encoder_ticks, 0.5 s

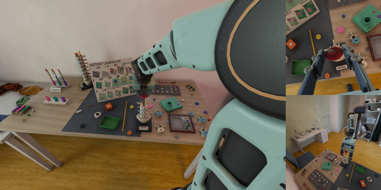R joints -24 3 -5 119 -21 31 37, 521 117 294, 52 -2 -86, -4 -100 0, 46. Torso joints 441. Base. Camera 6 133 703, 77 -2 -63, -2 -100 0
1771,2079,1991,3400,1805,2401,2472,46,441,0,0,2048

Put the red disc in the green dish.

1775,2027,1999,3283,1866,2564,2392,39,441,0,0,2048
